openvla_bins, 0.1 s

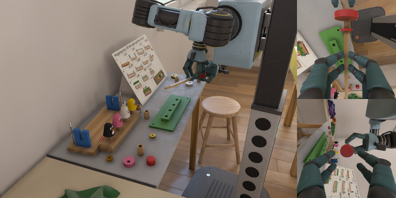R 288 -137 1281, -62 25 -74, 8 -92 -38, 51, tips 19 -34 131, 19 34 131, -19 34 131, -19 -34 131. L 211 -105 1173, -12 91 40, 77 34 -54, 2, tips 18 9 130, 19 -10 131, -19 -9 131, -19 9 130. Base. Camera 631, -3 -88 -47

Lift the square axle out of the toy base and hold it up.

124 129 123 127 128 126 119 128 128 128 128 128 128 128 128 128 128 128 128 128 128 128 128 128 128 0 128 128 128 128 128 128 128 128 128 128 128 128 128 128 128
